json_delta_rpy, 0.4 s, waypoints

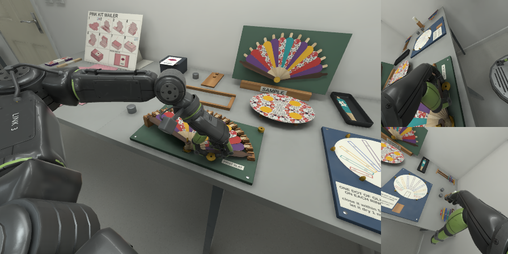R 440 -386 1163, 0 0 -100, 100 0 0, 96, tips 15 -12 123, 21 106 124, 4 106 125, -13 107 122, -28 104 102. L 379 183 884, 0 0 -100, -42 91 0, 10, tips 17 -29 107, 18 -63 108, 7 -44 65, -10 -41 58, -22 -41 52. Base. Head 35 40. Camera 90 49 1251, 63 44 -64, 58 -82 0

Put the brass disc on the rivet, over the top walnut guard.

{"right": {"position": {"x": 0.3, "y": 0.0, "z": -0.1}}, "left": {"position": {"x": 0.2, "y": 2.3, "z": 32.3}, "rotation": {"roll": 0.1, "pitch": 0.2, "yaw": 5.3}, "grip": 0.00, "thumb": {"thumb_x": 0.7, "thumb_y": -3.7, "thumb_z": -1.6}, "index": {"index_x": 0.7, "index_y": 4.5, "index_z": -1.9}, "middle": {"middle_x": 0.0, "middle_y": 0.0, "middle_z": -0.2}, "ring": {"ring_x": -0.2, "ring_y": -0.2, "ring_z": 0.0}, "little": {"little_x": 0.3, "little_y": 0.0, "little_z": -0.3}}, "base": {"forward": 0.1, "left": 0.0, "turn_left": 0.0}}
